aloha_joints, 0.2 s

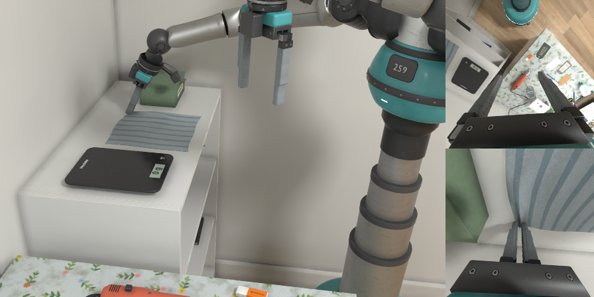R joints 21 73 -28 54 72 -53 20, 358 -666 273, 28 -29 -91, 70 71 -1, 8. L joints 111 6 -91 70 110 -98 65, 427 -48 561, 0 0 -100, 0 100 0, 80. Torso joints 295. Camera 980 537 881, -55 -68 -48, -79 61 4
[1.945, 0.101, -1.589, 1.218, 1.916, -1.716, 1.142, 1.00, 0.360, 1.274, -0.483, 0.938, 1.253, -0.929, 0.355, 0.10, 0.295]

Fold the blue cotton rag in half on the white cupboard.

[1.944, 0.098, -1.589, 1.212, 1.915, -1.717, 1.139, 1.00, 0.375, 1.257, -0.490, 0.931, 1.236, -0.932, 0.360, 0.07, 0.295]
